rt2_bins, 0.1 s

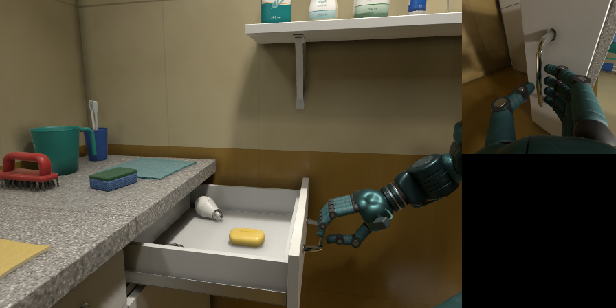R 490 -217 716, 58 57 -58, 41 41 82, 16, tips 0 -18 144, 35 17 147, 12 16 147, -12 16 147, -35 17 147. Camera -31 348 1049, 85 -50 -20, -51 -86 -1

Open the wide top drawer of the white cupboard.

0 125 126 143 121 133 127 169 128 126 128 128 131 128 128 131 128 128 131 128 128 131 128
